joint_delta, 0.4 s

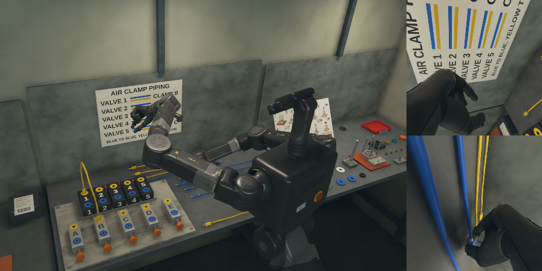R joints 75 0 -110 56 34 -104 60, 551 -148 18, -19 -81 -56, 97 -23 1, 1, tips 15 35 124, 16 58 126, 7 44 64, -10 41 57, -21 41 52. L joints 105 32 -93 79 47 -82 18, 649 276 320, 17 69 -71, -97 24 0, 13, tips 15 -27 124, 15 -66 125, 6 -43 74, -10 -40 66, -21 -39 60. Torso joints 333. Base. Camera -560 921 1110, 65 -56 -52, -63 -77 5

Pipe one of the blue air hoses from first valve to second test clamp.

R534629500663504477520499t501515495i503483494m500501498r500501498l500502498 L475433476521466456578499t501501500i500500500m500500500r500500500l500500500 B500500500
